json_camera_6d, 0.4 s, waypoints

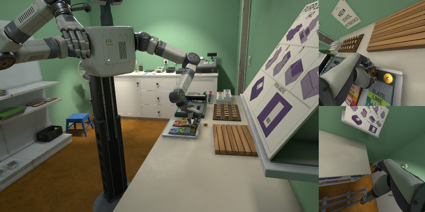R -281 -183 755, 5 95 30, 64 20 -74, 96, tips 15 -12 123, 21 106 124, 4 106 125, -13 107 122, -28 104 102. L 209 118 1297, 5 95 30, -89 18 -42, 18, tips 16 -30 124, 24 -63 125, 6 -63 125, -9 -40 61, -20 -39 55. Base. Camera 559, -5 -95 -29
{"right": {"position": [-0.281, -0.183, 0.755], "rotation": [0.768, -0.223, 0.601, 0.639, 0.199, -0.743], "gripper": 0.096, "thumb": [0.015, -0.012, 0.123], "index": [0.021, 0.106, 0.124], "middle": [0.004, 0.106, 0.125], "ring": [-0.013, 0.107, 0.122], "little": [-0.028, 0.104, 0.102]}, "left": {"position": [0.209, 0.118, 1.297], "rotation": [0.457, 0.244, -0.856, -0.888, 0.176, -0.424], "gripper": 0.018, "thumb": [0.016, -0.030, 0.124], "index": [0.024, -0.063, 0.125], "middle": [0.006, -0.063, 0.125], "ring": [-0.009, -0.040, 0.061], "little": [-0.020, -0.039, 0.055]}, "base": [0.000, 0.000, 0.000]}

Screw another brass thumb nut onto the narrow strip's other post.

{"right": {"position": [-0.281, -0.183, 0.755], "rotation": [0.768, -0.222, 0.601, 0.639, 0.198, -0.743], "gripper": 0.096, "thumb": [0.015, -0.012, 0.123], "index": [0.021, 0.106, 0.124], "middle": [0.004, 0.106, 0.125], "ring": [-0.013, 0.107, 0.122], "little": [-0.028, 0.104, 0.102]}, "left": {"position": [0.211, 0.118, 1.296], "rotation": [-0.384, 0.285, -0.878, -0.922, -0.071, 0.381], "gripper": 0.003, "thumb": [0.016, -0.043, 0.120], "index": [0.023, -0.058, 0.124], "middle": [0.006, -0.055, 0.122], "ring": [-0.010, -0.041, 0.057], "little": [-0.021, -0.040, 0.052]}, "base": [0.000, 0.000, 0.000]}
